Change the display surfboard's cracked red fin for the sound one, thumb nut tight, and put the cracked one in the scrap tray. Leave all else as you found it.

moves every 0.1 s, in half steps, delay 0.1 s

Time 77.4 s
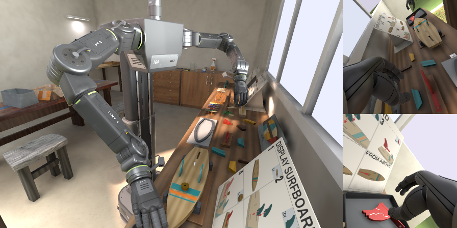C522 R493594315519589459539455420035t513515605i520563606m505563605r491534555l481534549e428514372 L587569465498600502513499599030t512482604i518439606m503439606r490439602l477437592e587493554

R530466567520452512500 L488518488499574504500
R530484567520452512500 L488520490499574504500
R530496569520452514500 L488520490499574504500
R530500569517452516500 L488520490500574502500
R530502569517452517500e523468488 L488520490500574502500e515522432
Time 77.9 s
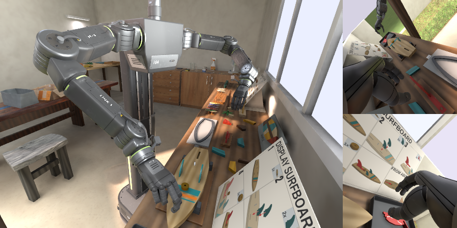C522 R499589329520596479567471432035t513515605i520563606m505563605r491534555l481534549e421505372 L586574462497600503561499579030t512482604i518439606m503439606r490439602l477437592e590497544

R532502569515452519500 L488520490500574500500e514514423
R534502569514452521500 L488520490500572500500
R532504567512452523500 L490520490502572500500
R532502567512454523500 L490520490502572500500e506510416
R529502564510456522500 L490520490502574500500
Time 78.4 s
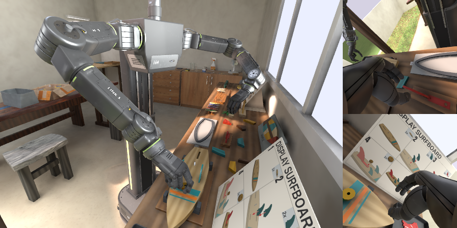C522 R506591344511599494589487457035t513515605i520563606m505563605r491534555l481534549e427498369 L583578460498600504593500538030t512482604i518439606m503439606r490439602l477437592e593501530

R524500555506462520500 L490520490502574500500
R517500542505470515500 L490518490502572500500e496504412
R511500529502480511500 L488520490502572500500e491492409
L488520490502572498500e488482404
L489526492502564498500e484490412
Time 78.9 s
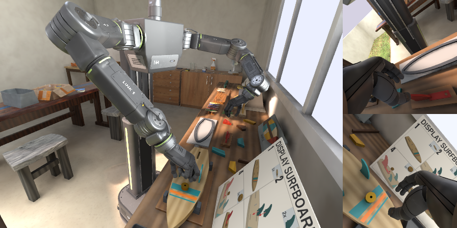C522 R510591353500600499597499478035t513515605i520563606m505563605r491534555l481534549e439491367 L582583457500600506599500486030t512482604i518439606m503439606r490439602l477437592e593502513

R499498504 L491536492502552498500e481506427
L494548497500538498500e482524446
L496560499e483538462
L500560502e484540468
L499550504e487536481
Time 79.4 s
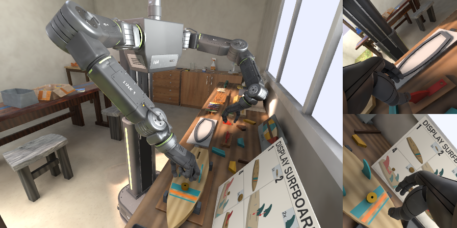C522 R510591353500600499598500479035t513515605i520563606m505563605r491534555l481534549e440490367 L580592456503600506590500457030t512482604i518439606m503439606r490439602l477437592e589504499

L499534504e490524486
Le495516493
L498506502500500500500
hold
hold
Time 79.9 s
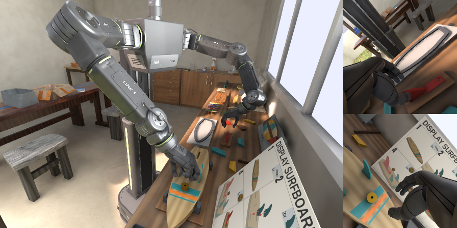C522 R510591353500600499598500479035t513515605i520563606m505563605r491534555l481534549e439491367 L580598456503600506590500456030t512482604i518439606m503439606r490439602l477437592e588508497

hold
hold
hold
L501500504
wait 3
L500506502t500498500i500502500m500502500r500502500l500502500
L498514502500498500500t501494499i500504499m500503499
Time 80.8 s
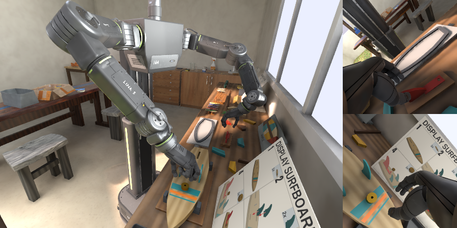C522 R510591354500600499598500479035t513515605i520563606m505563605r491534555l481534549e439491367 L581598456503600506590500456030t512482604i518439606m503439606r490439602l477437592e588509497

L496530501t500498500i500502499m500502499r500502500
L496542501500496498500l500501500
L496552501i500499500
L498554502
L498550502
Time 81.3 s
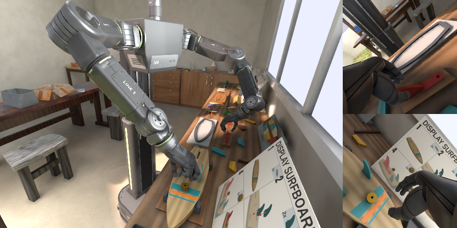C522 R510591354500600499598500479035t513515605i520563606m505563605r491534555l481534549e439491367 L580606456503600507591500458025t513480604i518442605m503441605r490441602l477439592e586514495

L498542502498500500500
L500528502
L500518502
hold
hold
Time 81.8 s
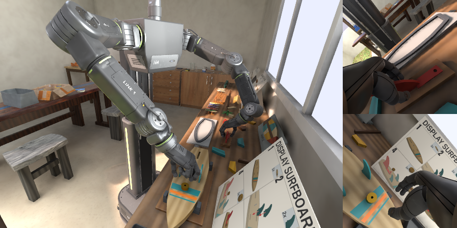C522 R510591353500600499598500479035t513515605i520563606m505563605r491534555l481534549e439491367 L580613455503600506591500458025t512480604i518441605m503441605r490441602l477439592e582520493

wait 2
Lt501490501i501505501m500505501r499505501
Li501507500
Lt501489500i500508499m500505501r499505501
Li499509497m500506500r500507500
Li499509497m500506499r501507499
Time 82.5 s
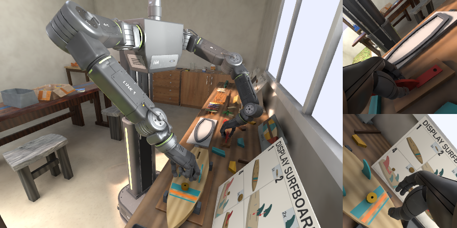C522 R510591353500600499598500479035t513515605i520563606m505563605r491534555l481534549e439491367 L580613455503600506591500458011t513471605i518448605m503446606r489445603l477439592e582521493

Li500508498m500506499
Lt500497498i500507498
Lt499496498i500507498
Lt499494498i499509497
Lt499489496i499509496
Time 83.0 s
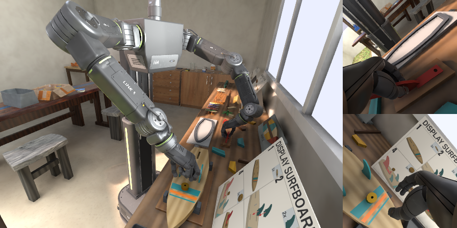C522 R510591353500600499598500479035t513515605i520563606m505563605r491534555l481534549e439491367 L580613455503600506591500458004t513471605i518455603m503453605r490452602l477439592e582521493

Lt500485495i499509495
Lt500481494i499510495
hold
hold
L499494504t498495499i499509496r500502499
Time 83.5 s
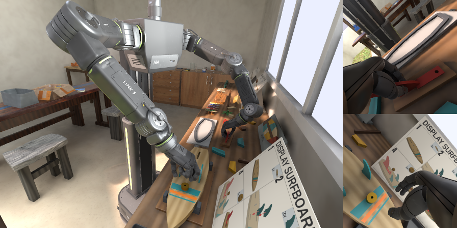C522 R510591353500600499598500479035t513515605i520563606m505563605r491534555l481534549e439491367 L580613455503600506591500458002t512469605i519455603m503452605r489452603l477439592e582521493

L499490504t498494498m500502499r500503499e501490494
L499480504t498491497i498509496m500503499r500504499
L498470502t499487495m500503499r500504499
L497456504t499485495
L500448502t500483494
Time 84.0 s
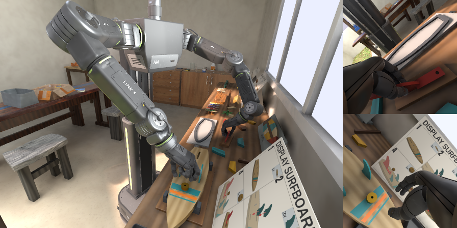C522 R510591354500600499598500479035t513515605i520563606m505563605r491534555l481534549e440491367 L580611456503600506591499458003t511471605i518457603m503454605r489453602l477439592e583518493

L499452504
L499462504
L499476504
hold
hold
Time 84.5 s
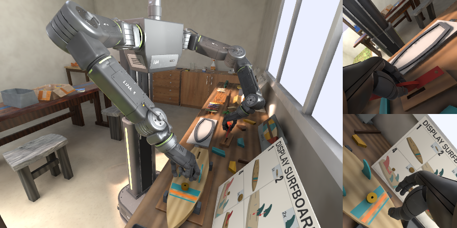C522 R510591354500600499598500479035t513515605i520563606m505563605r491534555l481534549e439491367 L580602456504600506591499458003t511471605i518457603m503454605r489454602l477439592e587512496

hold
hold
L494488497500490500500
L489476492500478500500
L479454482498460500500e515468519
L470436474496442499500
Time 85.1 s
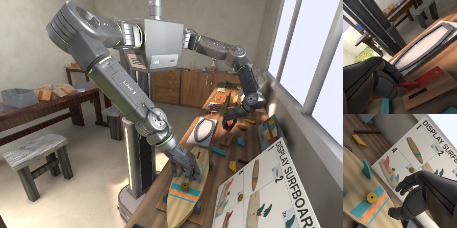C522 R510591353500600499598500479035t513515605i520563606m505563605r491534555l481534549e439491367 L579600455503600507593500462003t511471605i518457603m503454605r489454602l477439592e587511497

L462428466496428497500
L458432464496420497500
L458450462498416498500e515466537
L457468459498416500500e511472530
L457484459498414500500
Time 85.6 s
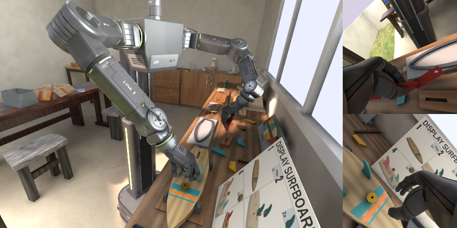C522 R510591354500600499598500479035t513515605i520563606m505563605r491534555l481534549e439491367 L572588448503600506600497509002t511471605i518457603m503454605r489454602l477439592e591502506

L457492459496414497500e506490523
L456496461496414497500
L456498461496416497500e501480496
L462498466498426498500e498472479
L467498469498438498500e494458458
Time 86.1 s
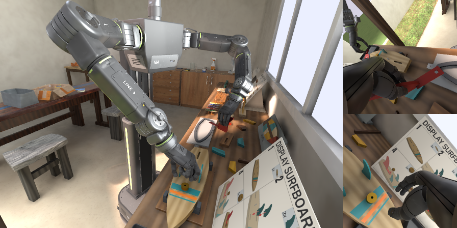C522 R510591354500600499598500479035t513515605i520563606m505563605r491534555l481534549e440491367 L564586439501600507576495564002t511471605i518457603m503454605r489454602l477439592e593497509

L471498472496446497500e482434425
L473498479498454498500e476430420
L477496483500462500500e483462448
L476496487500468502500e500516498
L480498488500470500500
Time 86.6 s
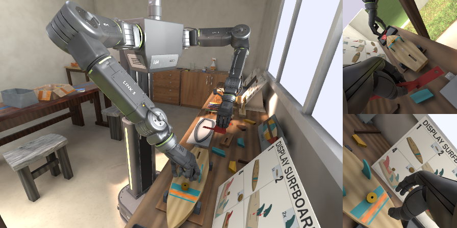C522 R510591353500600499598500479035t513515605i520563606m505563605r491534555l481534549e439491367 L559586434501600507546494588002t511471605i518457603m503454605r489454602l477439592e590486497

R501498504 L485500491498470498500
L488500490498468498500
L481500482500458498500
L471500472501440496500
L462498464501426496500
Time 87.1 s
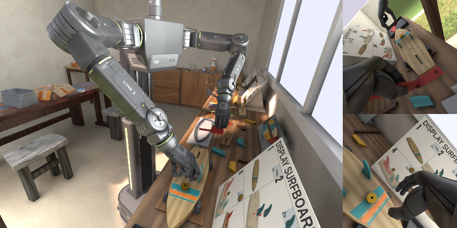C522 R510591354500600499598500479035t513515605i520563606m505563605r491534555l481534549e439491367 L555586431499600507526493596002t511471605i518457603m503454605r489454602l477439592e591498503

L461496460501418496500
L459496460501416496500
L459498460501414496500e459556427
L457500459501414496500e452538410
L455500459502414498500e447510392
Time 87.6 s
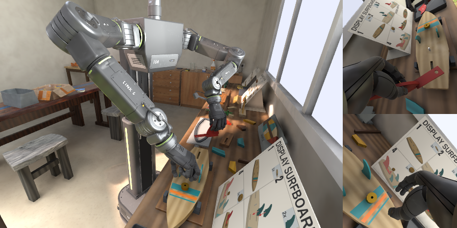C522 R510591353500600499598500479035t513515605i520563606m505563605r491534555l481534549e439491367 L547586423497600509471491595002t511471605i518457603m503454605r489454602l477439592e586514498

L455508459502416498500e438496385
L457516459502416498500e428478376
L458526462503418496500e416466374
L460530462502420498500e407462381
L467526469502434498500e414470404
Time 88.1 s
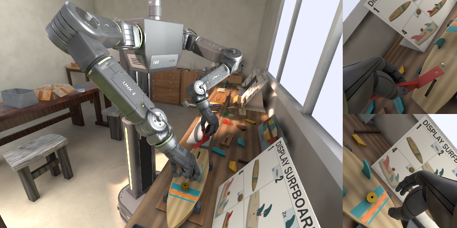C522 R510591353500600499598500479035t513515605i520563606m505563605r491534555l481534549e439491367 L538589414492599508422489561002t511471605i518457603m503454605r489454602l477439592e573514475

L476520477502450498500e431482434
L486510487500468500500e456492461
L493504497500484500500
hold
hold
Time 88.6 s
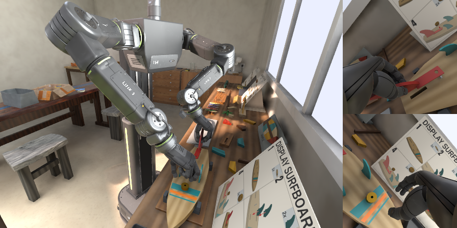C522 R510591353500600499598500479035t513515605i520563606m505563605r491534555l481534549e439491367 L533593409490599506406488531002t511471605i518457603m503454605r489454602l477439592e561510461

hold
L496506499504498499500
L493512497508498500500
L491520496510496500500e470514484
L493522497510496500500
